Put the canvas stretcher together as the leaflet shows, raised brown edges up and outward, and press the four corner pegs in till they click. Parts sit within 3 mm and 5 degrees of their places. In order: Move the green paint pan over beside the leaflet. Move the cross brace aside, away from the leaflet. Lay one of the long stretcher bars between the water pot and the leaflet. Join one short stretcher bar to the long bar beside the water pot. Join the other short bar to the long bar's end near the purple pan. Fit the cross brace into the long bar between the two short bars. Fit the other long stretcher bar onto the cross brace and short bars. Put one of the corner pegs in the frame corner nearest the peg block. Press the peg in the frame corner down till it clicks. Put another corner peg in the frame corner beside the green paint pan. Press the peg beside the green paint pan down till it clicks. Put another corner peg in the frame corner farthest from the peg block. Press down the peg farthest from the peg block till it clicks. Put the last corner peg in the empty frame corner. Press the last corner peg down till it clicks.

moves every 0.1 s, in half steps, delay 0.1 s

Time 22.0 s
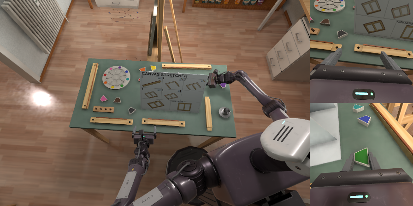C566 R584770412421559520524500597038e667711332 L484745315501562579600500499110e469647210

R502500498500500500513
hold
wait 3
R502498500
R502484500 L515500501502500500460
R502460498 L537502508502500500460
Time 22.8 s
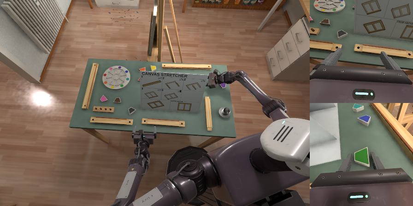C566 R584770412421559519524500597051e667711332 L484745315501562579600500499110e469647210

R514442487500506500500 L561504518500500502460
R533436472500512500500 L583506523
R554444456500518500500 L596506526500502500500
R569456442500524500500e586494422 L600506530500502500460
R576466437500526500500e585484412 L600506530500500500467
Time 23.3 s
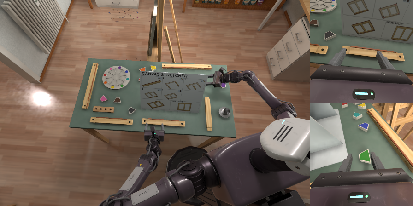C566 R591757407424559526533500595051e681709324 L501746321502561579600500498080e464657217

R574470435500526500500 L598508528
R569476440500524498500 L590508528500502500500
R562482446500522498500e566436437 L579508526
R555482449500520500500e552444438 L572506521
R554484447498520500500e527484416 L574506521e521582567
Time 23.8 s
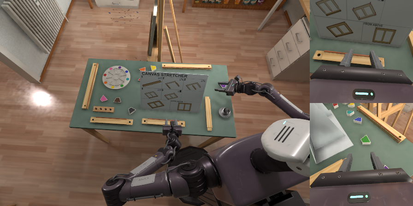C566 R610749390433560543554500584051e703698301 L527749329502562579600500497047e461682234

R562488444498522500500e509514392 L579506524
R569490440500524500500e499514382 L584506527
R572492437500524498500e492506377 L592510527500502500500
R571492440500524498500e475512376 L597510530
R559496451500520498500e461524394 L597510534
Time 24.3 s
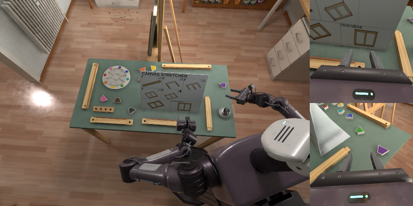C566 R627745375444561556571500571051e706697272 L549751336503562579600500496047e472706254

R540500465498514498500e462524426 L597508534e587544602
R519500482e476514466 L597510534e582512613
Re492506491 L598512538502502500500e576496606
L596512539e575504574
R498500498 L592512538
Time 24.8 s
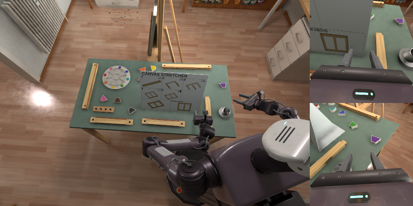C566 R637745368451562561578500563051e699701255 L576755347503561579600500495047e496716283

L586516539
L568518539500502500500
L532518536
L502518526500502498500
L492510512
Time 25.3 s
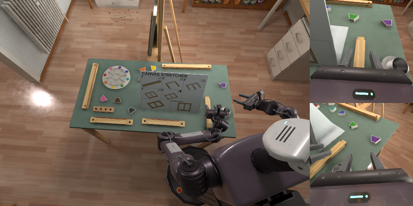C566 R637745368451562561578500563051e699701255 L596759358503561579600501495047e514722287

hold
hold
hold
hold
hold
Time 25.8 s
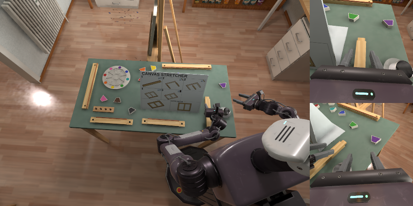C566 R637745368451562561578500563051e699701255 L595761360505561579600500494047e513723285

R495498497 L495500497
L495500495
hold
hold
hold
L501520504
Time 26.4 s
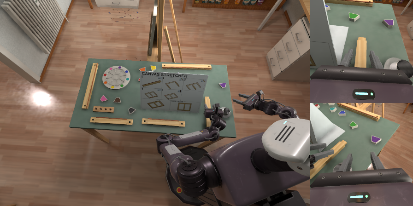C566 R636745368451562561578500563051e699701255 L595761360505561579600500494047e513723284

L502540508498500500500
L499540506
L498530500
L498516498
hold
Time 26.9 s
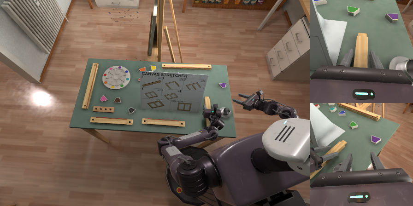C566 R636745368451562561578500563051e699701255 L595769361504562578600500494047e515726282

L500500498
L500498498500500500460
L500498498500500500460
L500498498502500500460
L499498496502500500460
hold
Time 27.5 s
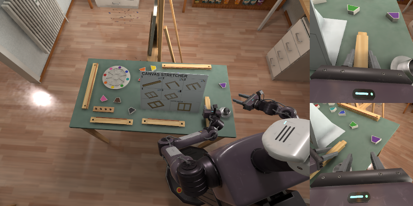C566 R636745368451562561578500563051e699701255 L595770361504562578600500494036e515726281

hold
hold
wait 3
L500474498e500500500
L500444498
L500418498500502500500
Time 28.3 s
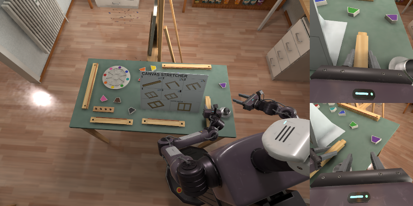C566 R636745368451562561578500563051e699701255 L595766361505562579600500494035e515726281

L501406494500506500500
L510412481500516500500
L518426470500528500500e473504477
L521448463500534500500e473520451
L522466460500538500500e482528434
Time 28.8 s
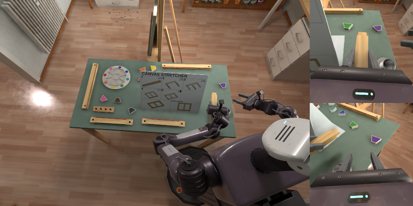C566 R636745368451562561578500563051e699701255 L598744357517562577598500478035e509723283

L524480460500538500500
L524488460500538500500
L524494460500538498500e512528432
L524496458500538498500e511520448
L521500457500538500500e521520455
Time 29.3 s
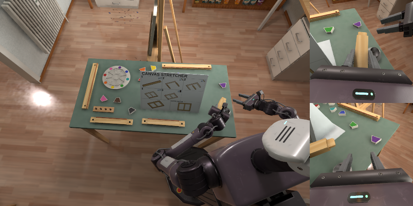C566 R636745368451562561578500563051e699701255 L605740347543562566584500445035e508731265

L521502457500538500500e529518463
L523502456500538500500e526512478
L523504456500538500500e520506496
L521508457500538500500e510502508
L519508455500536500500e504498518
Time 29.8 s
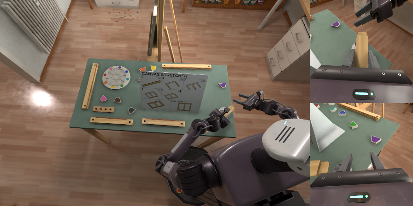C566 R636745368451562561578500563051e699701255 L611741335563561547559500420035e513734257

L519510455500536500500e501496522
L519512457500538502500e502494526
L519516455500538500500e502492526
L517520455500538500500e501494524
L517528455500538500500
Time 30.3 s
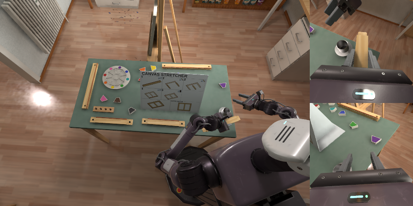C566 R636745368451562561578500563051e699701255 L616745324576562522528500404035e513733261

L517538457500536500500
L515554458500534500500
L512566463500530500500
L507562476500520500500
L502552489500508500500e507504492
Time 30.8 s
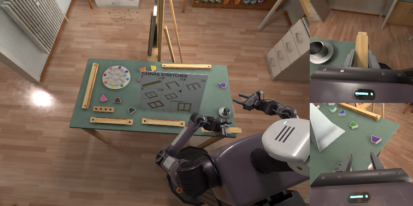C566 R636745368451562561578500563051e699701255 L621759313579562497496500400035e513732265

L499538494e506504490
L497528497e503502493
L498524498e503500495
L500522498
L500514498
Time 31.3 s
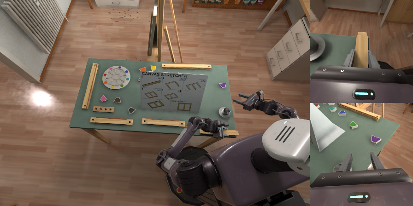C566 R636745368451562561578500563051e699701255 L621769313579562496495500400035e514733263

hold
hold
L498500498500500500513
hold
hold
hold
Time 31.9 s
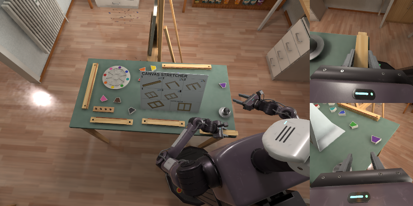C566 R636745368451562561578500563051e699701255 L621770313579562496495500400044e514733262

hold
hold
R492486502500502500500e495512503 L497484497
R484468510500506500500e486528513 L495460497
R473446518500510500500e497526535 L475446499500492500500
R465430528500512500500 L443446502500480500500
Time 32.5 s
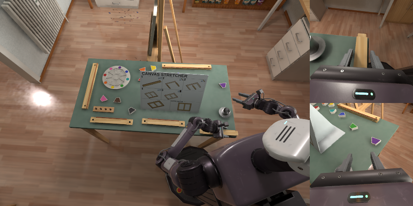C566 R635742369452562562579500561051e697704257 L620766312579562496495500400048e513733263

R460418531500514498500 L416454502500472500500
R456414534498514498500e547458625 L400468501500466500500e434482422
R454418534498514498500e547432641 L398480501500466500500e436476413
R458424532498514500500e534412640 L404484502500468500500
R463428528500512500500e522382630 L413486502500470500500
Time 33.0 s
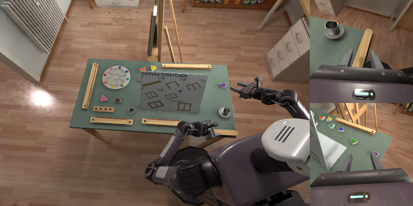C566 R624720378461563567586500551051e706697285 L598756314577562517521500402048e498729246

R470438523500512500500 L424488500500474500500
R474448520498510500500 L432490498502478500500
R476450522498510500500 L436490499502478500500
R472444524500512498500e459322558 L424488500500474500500
R463434528500512498500 L402486503500468500500
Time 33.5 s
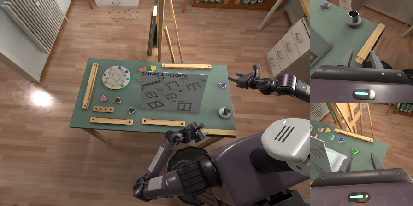C566 R616704386468563571591500541051e708658311 L577752315570562535544500410048e485718229

R458436525498512500500 L390486501500464500500
R468448521500510500500 L387486500500462500500e457398435
R482468510500506500500 L402486501502466500500e465400450
R495486503 L420488501502472500500e462398477
L431490501500474500500e474416485
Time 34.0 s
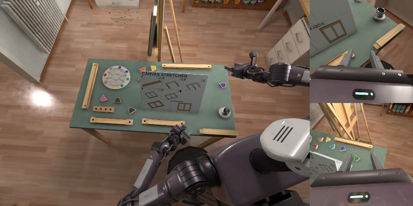C566 R607690393476564573595500532051e694628321 L549749315556562556571500429048e472693212

L427488501500474500500e515464454
L412488500502470500500e561514413
L395490498500466502500e587542408
L387490496500462502500e597552426
L385490498500462500500e595562447
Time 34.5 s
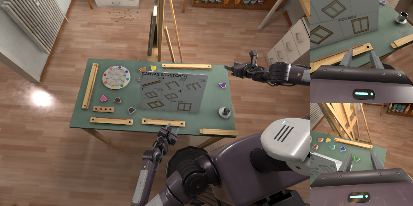C566 R607690393476564573595500532051e693628321 L525746316539562569587500451048e481686197

L387494500500462500500e590568470
L387494500500464500500e580572493
L391496499500464500500e561562507
L403500498500468500500e533538509
L426504498500474500500
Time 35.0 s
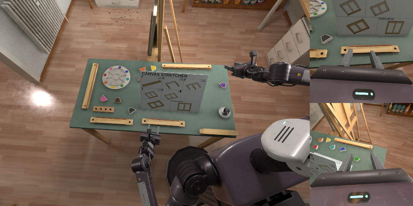C566 R607690393476564573595500532051e693628321 L494744316512561578599500484048e504703189

L450504496498482502500
L477500497
L496498499500498500500
hold
hold
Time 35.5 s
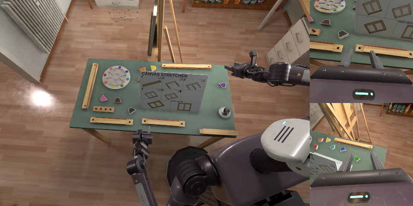C566 R607690393476564573595500532051e693628321 L482745316502562579600500498048e505705190

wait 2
R503498497
R506498499 L504500499
hold
R502500498
hold
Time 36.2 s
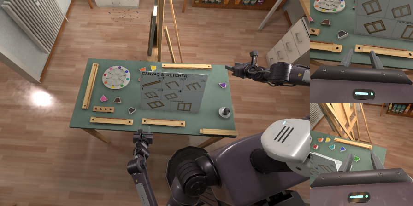C566 R607690393476564573595500532051e694628320 L483745316502562579600500498048e505705190

hold
B499503507
B498508522
B497515539
B495520553
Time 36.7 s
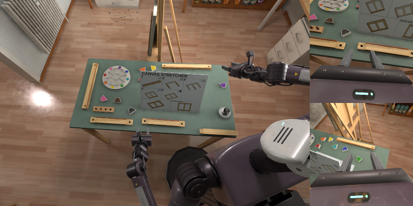C566 R600690393472564572593500536051e690628322 L479745310498562579600500502048e505705187

B494523561
B493524564
B494523562
B495520555
B496516542
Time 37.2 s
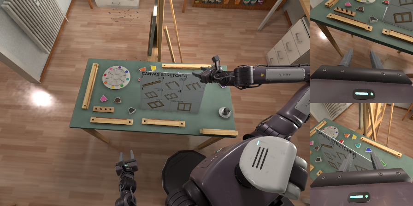C566 R554690382457564563583500556051e661628335 L456745273480562576597500525048e511705161

B497510525
B501502509
B510493503
B523485507
B535479512
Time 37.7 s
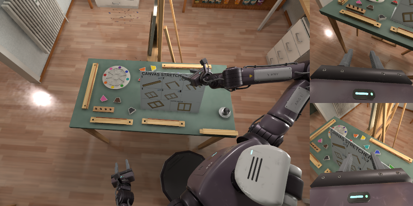C566 R542689379452564561578500562051e648628340 L451745265475561575595500532048e515706154

B541476514
B541476514
B534480512
B522487508
hold
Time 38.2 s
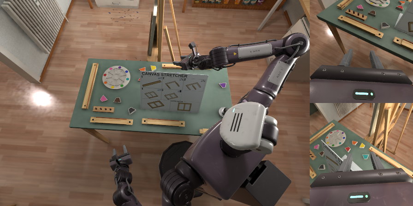C566 R531691404450565557575500566051e639628367 L446745284471562573593500537048e515706174

hold
hold
hold
hold
hold
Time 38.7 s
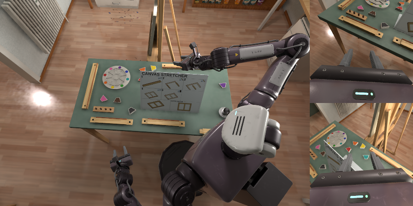C566 R531689401449564558575500566051e639628369 L446745282471562573593500537048e516705175

hold
hold
hold
hold
R508494490500492500500 L497498495
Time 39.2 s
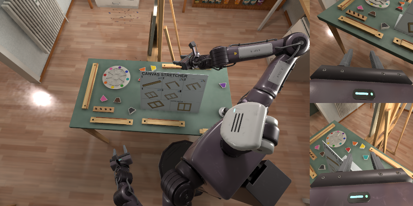C566 R531690402449564558575500566051e639628369 L446745283471562573593500537048e516705176

R517496486500484500500 L494498493500498500500
R531520502500476500500 L499498494
R540548524500470502500
R541568540500468502500
R535576548502470502500
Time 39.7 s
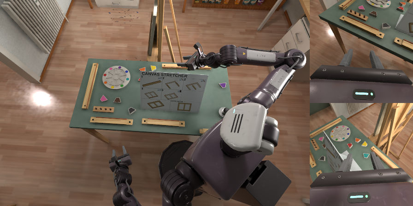C566 R538696404438564546560500580051e653650367 L445745282471562573593500538048e516705176

R531582549502472502500e518638461
R529580549502474500500e509592467
R531578551502476500500e506548478
R532578552500478502500e502514491
R530578553500478502500
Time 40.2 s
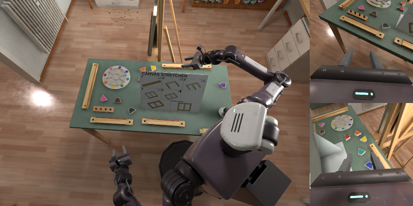C566 R547719419428563530539500592051e659682359 L445745282471562573593500538048e516705176

R530576553502478502500
R527568547502482500500
R526560544502484500500
R526560544500484500500
R526570546500484500500
